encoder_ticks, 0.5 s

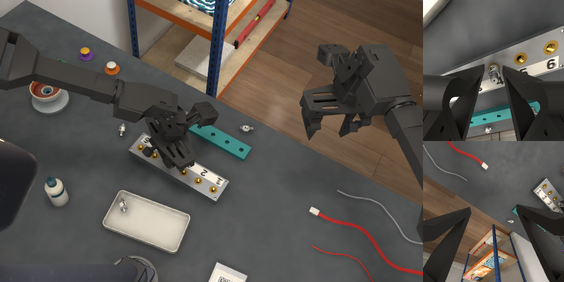R joints 36 7 82 3 90 1, 375 -228 216, -3 5 -100, -58 81 6, 66. L joints 63 27 89 0 64 31, 271 61 38, 1 0 -100, 53 85 0, 26. Camera -163 -172 882, 52 17 -84, 41 -91 8
2457,2131,2986,2084,3074,2054,66,2763,2350,3058,2043,2780,2400,26

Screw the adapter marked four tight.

2457,2131,2986,2084,3074,2054,66,2763,2350,3059,2039,2779,3084,22
